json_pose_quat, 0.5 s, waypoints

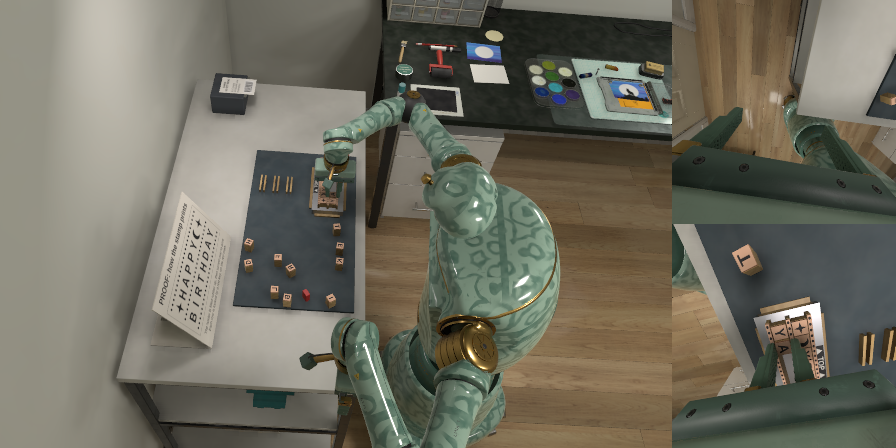R 438 -307 883, 0 0 -100, 100 8 0, 20. L 348 307 1011, 0 -1 -100, 0 -100 1, 110. Base. Camera 398 752 2165, 1 -59 -80, -99 -11 7
{"right": {"position": [0.438, -0.307, 0.883], "rotation": [0.001, -0.679, -0.734, -0.001], "gripper": 0.020}, "left": {"position": [0.348, 0.307, 1.011], "rotation": [0.003, 1.000, 0.002, 0.002], "gripper": 0.110}, "base": [0.000, 0.000, 0.000]}

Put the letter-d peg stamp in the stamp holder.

{"right": {"position": [0.439, -0.305, 0.896], "rotation": [0.001, -0.677, -0.736, -0.001], "gripper": 0.027}, "left": {"position": [0.349, 0.307, 1.011]}}
